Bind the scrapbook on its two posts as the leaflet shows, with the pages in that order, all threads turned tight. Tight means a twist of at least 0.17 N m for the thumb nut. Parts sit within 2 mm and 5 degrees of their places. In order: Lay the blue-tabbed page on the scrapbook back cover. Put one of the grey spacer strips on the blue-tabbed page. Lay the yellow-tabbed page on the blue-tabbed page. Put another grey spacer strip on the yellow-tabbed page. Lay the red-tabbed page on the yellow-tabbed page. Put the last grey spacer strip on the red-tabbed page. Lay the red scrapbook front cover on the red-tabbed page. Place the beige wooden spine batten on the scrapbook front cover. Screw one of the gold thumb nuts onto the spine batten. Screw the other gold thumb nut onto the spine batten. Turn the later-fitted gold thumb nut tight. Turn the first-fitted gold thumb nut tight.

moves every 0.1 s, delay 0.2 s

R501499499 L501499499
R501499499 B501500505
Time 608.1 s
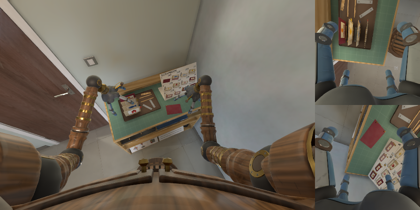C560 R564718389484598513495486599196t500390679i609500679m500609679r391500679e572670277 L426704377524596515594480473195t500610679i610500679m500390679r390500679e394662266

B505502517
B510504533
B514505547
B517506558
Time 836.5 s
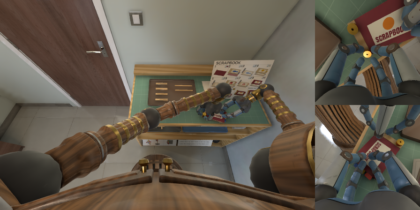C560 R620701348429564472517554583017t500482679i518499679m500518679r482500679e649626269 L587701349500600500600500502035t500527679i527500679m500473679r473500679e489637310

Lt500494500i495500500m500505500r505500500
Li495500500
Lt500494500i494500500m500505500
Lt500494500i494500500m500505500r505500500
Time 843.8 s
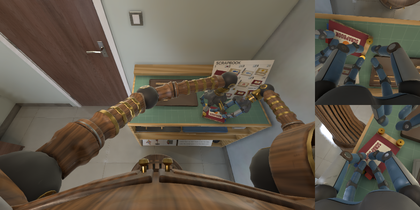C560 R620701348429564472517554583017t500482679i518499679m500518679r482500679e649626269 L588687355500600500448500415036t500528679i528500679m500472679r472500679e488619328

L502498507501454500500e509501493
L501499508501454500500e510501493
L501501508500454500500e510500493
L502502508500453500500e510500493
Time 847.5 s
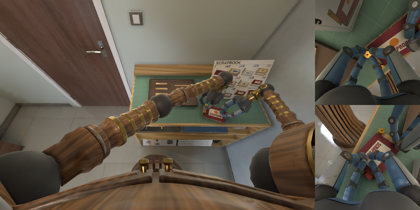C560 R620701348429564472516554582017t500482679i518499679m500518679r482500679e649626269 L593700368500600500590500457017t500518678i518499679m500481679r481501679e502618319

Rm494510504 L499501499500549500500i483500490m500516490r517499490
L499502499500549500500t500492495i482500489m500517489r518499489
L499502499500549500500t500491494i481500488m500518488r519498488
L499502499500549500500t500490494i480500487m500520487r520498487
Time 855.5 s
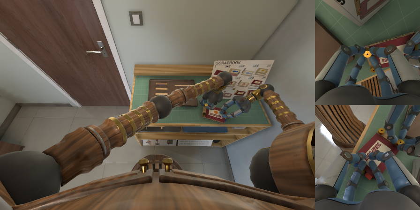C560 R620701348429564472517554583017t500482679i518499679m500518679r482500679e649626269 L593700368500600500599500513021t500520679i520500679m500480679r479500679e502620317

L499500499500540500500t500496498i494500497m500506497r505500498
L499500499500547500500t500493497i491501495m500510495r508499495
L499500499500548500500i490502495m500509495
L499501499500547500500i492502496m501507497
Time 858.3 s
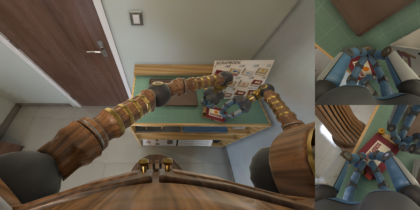C560 R620701348429565472517554583017t500482679i518499679m500518679r482500679e649626269 L593700368499600500498500600006t500512676i514500677m500487677r485501677e500608326

L499503499501547500500t500481487i469500477m500530478r531499478
L499503499501547500500
L500503499500536500500
L500503499500517500500
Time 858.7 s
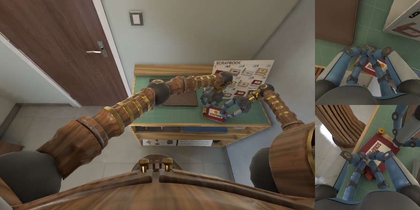C560 R620701348429564472517554583017t500482679i518499679m500518679r482500679e649626269 L593700368500600501565500576006t500512676i514500677m500487677r485501677e499607328

Rr485512505
hold
hold
L499501499t500484488i472500479m500527480r528499480
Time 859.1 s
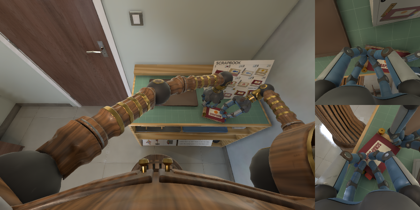C560 R620701348429565472517554583017t500482679i518499679m500518679r482500679e649626270 L593700368500600500581500558006t500512676i514500677m500486677r485501677e500606328

L499500499500496499500t500496495i487500490m500512490r513499490
L499500499500480500500t500510501i506500499m500494499r495499499
L500500499500462500500t500514503i512500502m500487502r488499502
L500499498500453500500t500515504i514499503m500485504r487499503e504500496
L499499498501452500500t500507502i509500503m500490503r491500503
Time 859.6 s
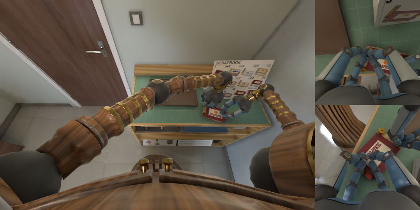C560 R620701348429564472517554582017t500482679i518499679m500518679r482500679e649626269 L593700368500600500568500574012t500517676i516500676m500485675r483500676e500607327

Rm494507502 L499498499501452500500m500496501r497500501
L499500499500452500500
L499500499500453500500m500501500r501500500e506499495
L499499499500453500500
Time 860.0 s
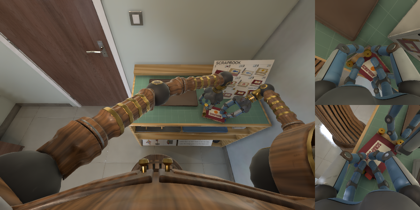C560 R620701348429564472517554582017t500482679i518499679m500518679r482500679e649626269 L593700368500600500500500600035t500527679i527500679m500473679r473500679e499609326

L499499499500453500500
Rr484512505 L498500499500453500500
Rm494506503 L498500499500452500500
L499499499500452500500
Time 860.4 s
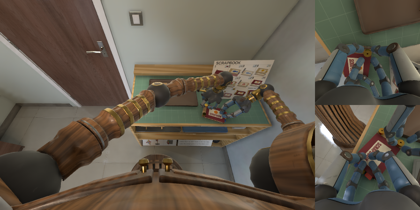C560 R620701348429564472516554582018t500482679i518499679m500519678r482500679e649626269 L593700368500600500434500575034t500527679i527500679m500473679r473500679e500610325

L500499499500453500500e506499496
L499499498500453500500
L499499499500453500500
L499500499500453500500
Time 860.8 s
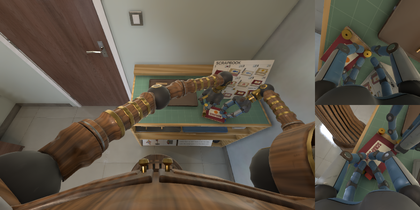C560 R620701348429564472517554582017t500482679i518499679m500518678r482500679e649626269 L593700368500600500401500512034t500527679i527500679m500473679r473500679e500612324

Rm494506503 L499500499500453500500
Rm494506503 L499499499500453500500e505499497
Rm494506504 L499499499500452500500
L499499500500452500500
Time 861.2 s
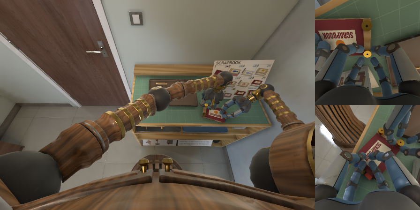C560 R620701348429564472517554582017t500482679i518499679m500518679r482500679e649626269 L593700368500600499418500443034t500527679i527500679m500473679r473500679e500613323

L499500499500453500500
Rm494507503 L498500498501453500500
L499499498501453500500
Rm494508503 L499499499500453500500e505499497
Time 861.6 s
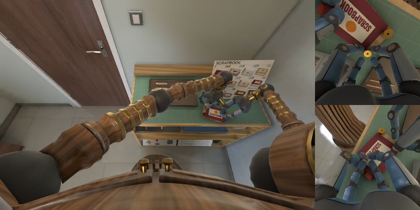C560 R620701348429564472517554582016t500482679i518499679m500517679r482500679e649626269 L593700368500600499478499403034t500527679i527500679m500473679r473500679e500616321

L499500499500453500500
L499499499500453500500
Rr484512506 L499499498500453500500
L499500499500452500500
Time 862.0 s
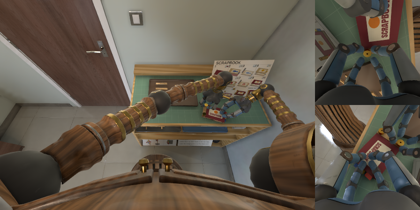C560 R620701348429564472517554582016t500482679i518499679m500517679r482500679e649626269 L593700368500600500548500412034t500527679i527500679m500473679r473500679e501617320

Rm495508503 L499499499501452500500
L499499499501453500500e504500497
L499501499500453500500
Rm495509503 L499502499500456500500
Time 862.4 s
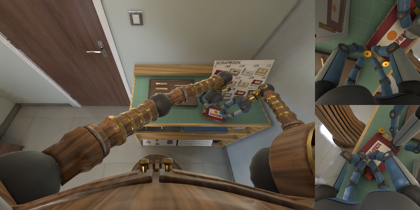C560 R620701348429564472517554582017t500482679i518499679m500518679r482500679e649626269 L593700368500600500594500467034t500527679i527500679m500473679r473500679e501619318

L499502498500473500500
L499500499501491500500
hold
hold
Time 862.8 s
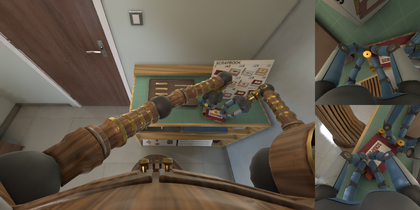C560 R620701348429564472517554582017t500482679i518499679m500518679r482500679e649626269 L593701368500600500598500518034t500527679i527500679m500473679r473500679e502620316

L499499499500502500500t500497500i496500500m500503500r503500500
Lt500495500i494500500m500505500r505500500
Rr483511506 L499499499500502500500t500495500i494500500m500505500r505500500
L499499499500503500500t500495500i494500500m500505500r506500500
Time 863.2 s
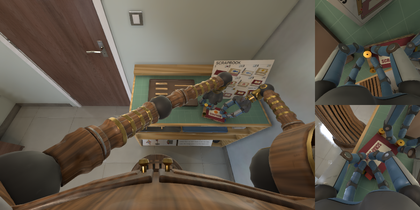C560 R620701348429564472516554582017t500482679i518499679m500518679r482500679e649626269 L593701368500600500599500517031t500526679i526500679m500475679r475500679e502620316

L499499499500506500500t500495500i494500500m500505500r506500500
L499499499500511500500t500495500i498500499m500506500r506500500
L499500499500525500500t500499499m500506499r501500499
L499500499500539500500t500491495i483501491m500513492r514499492
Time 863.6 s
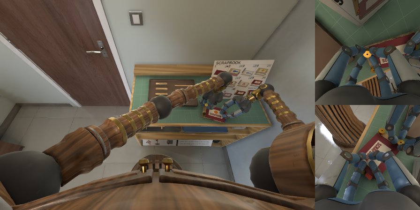C560 R620701348429564472516554582017t500482679i518499679m500518679r482500679e649626269 L593701368500600500600500509020t500520679i521500681m500480679r480500680e502620317

L499500500500546500500t500482489i470501483m500526483r527499483
L499500499500548500500t500481488i469501481m501527481r528499482e501491506
L499502499500548500500t500489493i478500486m501520486r521499486
Rr483510507 L499502499499547500500i477500485m502521486r522499486
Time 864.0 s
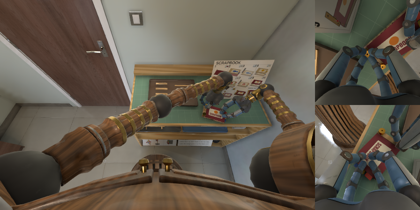C560 R620701348429564472517554582017t500482679i518499679m500518679r482500679e649626269 L593700368500600500588500452007t500512676i514500677m498486677r486501677e501618319

L499502498499547500500t500488492i476500484m502522485r523499485
L499502498500547500500t500487492i475500483m502524484r524499484
L499502498500547500500t500486491i474500482m502525483r525499482
L499502498499548500500i473501482m502526482r526499482
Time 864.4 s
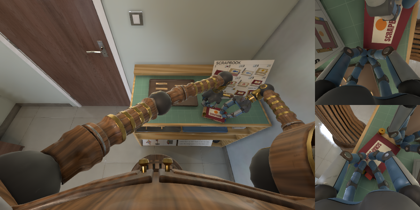C560 R620701348429564472517554582017t500482679i518499679m500518679r482500679e649626269 L593700368500600500533500406007t500512676i514499677m498486677r486501677e501616320

Rr482510506 L499502498499548500500t500485490i472501481m502527481r528499481e503492502
L498502498500547500500i471501480r529499480
L498503498500547500500t500484489i470501479m502528480r530498479
L498503498499548500500t500483488i470501477m502529478r531498478
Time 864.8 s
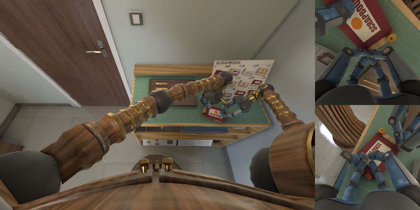C560 R620701348429564472516554582017t500482679i518499679m500518679r482500679e649626269 L593700368500600500462500407007t500512676i514499677m498486677r486502677e500614322

L498503498499548500500
L498503498500547500500e504492503
L498503498500547500500
L498503499500547500500
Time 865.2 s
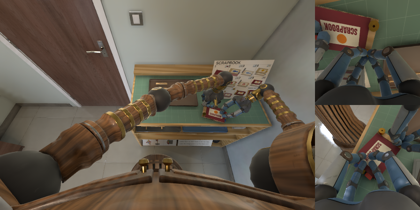C560 R620701348429564472517554582017t500482679i518499679m500518679r482500679e649626269 L593700368500600500410500457007t500512676i514499677m498486677r485502677e500612324

Rr481510506 L498503499500547501500
L498503499500547501500
Rr481509506 L498503499500547500500
L498503499500548500500
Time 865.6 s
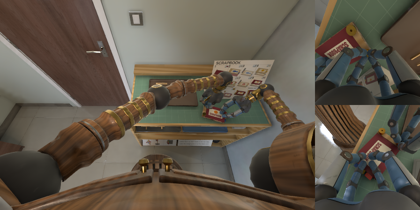C560 R620701348429564472517554582017t500482679i518499679m500518679r482500679e649626270 L594700368500600500404499527007t500513676i514499677m498486677r485502677e500611325

L498503499500548500500
L499503499500547500500e506493501
L499503499500547501500
L498503499500547500500
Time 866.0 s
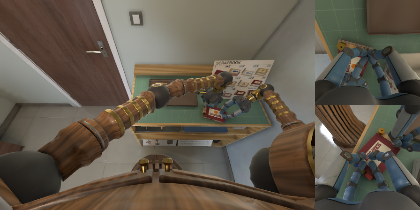C560 R620701348429564472517554582017t500482679i518499679m500518679r482500679e649626269 L594700368500600500446500584007t500513676i514499677m498486677r485502677e500609326

L498503499500547500500
L499503499500548500500
L499503499500548500500
Rm496509504 L499503499500547500500
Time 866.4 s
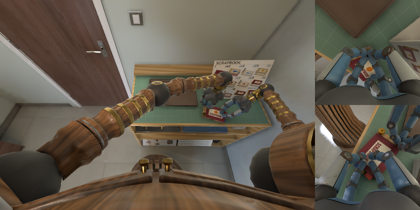C560 R620701348429564472517554582017t500482679i518499679m499518679r482500679e649626269 L593700368500600500516500599007t500513676i514499677m498486677r486502677e500608327

L499503499500547500500e505493500
L499503499500537500500
Rr482509507 L499503499500517500500
hold
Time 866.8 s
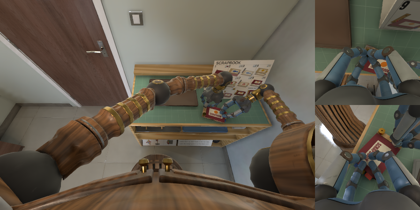C560 R620701348429564472517554582017t500482679i518499679m499518679r482500679e649626269 L593700368500600500576500565007t500513676i514499677m498486677r485502677e500606328

L499503498501500500500
hold
hold
Rm497509504 L499501499t500485490i472501480m502526481r528498480
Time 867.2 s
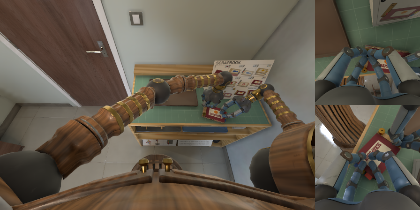C560 R620701348429564472517554582017t500482679i518499679m500518679r482500679e649626269 L593700368500600500582500557007t500513676i514499677m498486677r486502677e499606328

L499500499500496500500t500496496i487501491m502512491r513498491
L499500499500479500500t500509501i506501499m502494499r495498499e505497497
L499500499500461500500t500514503i513500502m502487502r488498502
L500499500500453500500t500515505i514499503m502485504r486498503
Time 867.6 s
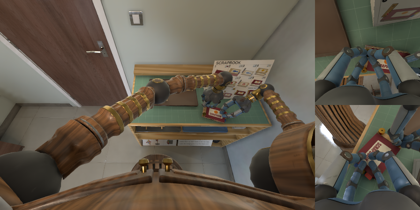C560 R620701348429564472517554582017t500482679i518499679m500518679r482500679e649626269 L593700368500600500573500568008t500514675i515501676m499486676r485501676e499606328

Rr481509507 L499499499500452500500t500507502i510500502m501490503r490500502
L499499498500453500500i503500501m500497501r497500501
L499500498500453500500e505501497
Rm497510505 L499500499500453500500
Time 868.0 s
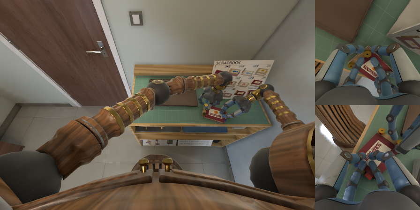C560 R620701348429564472517554582017t500482679i518499679m500518679r482500679e649626269 L593700368500600500510500599035t500527679i527500679m500472679r473500679e499608327

L499499500501453500500
L499499498500452500500
Rm497510504 L499499498500452500500
L499499499500453500500e508498496
